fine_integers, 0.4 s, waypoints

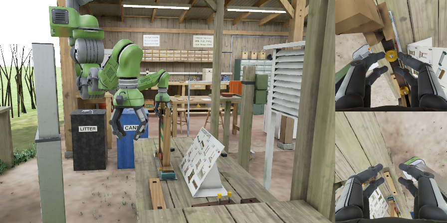R 139 -676 1137, 1 0 -100, -85 53 -1, 34, tips 19 -25 147, 18 25 147, -18 24 146, -18 -25 147. L 563 97 1028, 0 0 -100, 82 -57 0, 25, tips 19 20 147, 18 -21 147, -18 -15 145, -18 16 146. Base. Camera -75 -1495 1364, 38 91 -18, 92 -39 1
13924,-67636,113748,-15149,27394,-14,3427,1882,-2524,14659,1842,2503,14668,-1842,2441,14631,-1842,-2481,14674,56299,9748,102847,-27876,-14485,52,2517,1890,2043,14691,1842,-2074,14684,-1842,-1463,14543,-1842,1570,14551,0,0,0

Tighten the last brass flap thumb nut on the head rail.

13920,-67668,113724,-15121,27486,-29,3433,1880,-2522,14664,1842,2550,14651,-1842,2467,14636,-1842,-2426,14675,57668,9493,102803,-20169,-24159,4,3425,1891,2509,14691,1842,-2493,14690,-1842,-2114,14557,-1842,2159,14604,-1,-3,-1
